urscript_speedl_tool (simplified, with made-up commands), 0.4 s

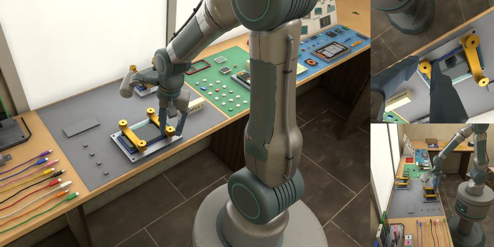R -17 702 723, -6 100 1, -99 -6 13, 31. Base. Camera 760, 4 68 73, 100 -6 0

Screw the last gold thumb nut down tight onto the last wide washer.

speedl(in_tool([0.029, -0.013, 0.000, -0.01, 0.14, -2.20]), a=5)
rq_move(166)
set_base([0.000, 0.000, 0.000])
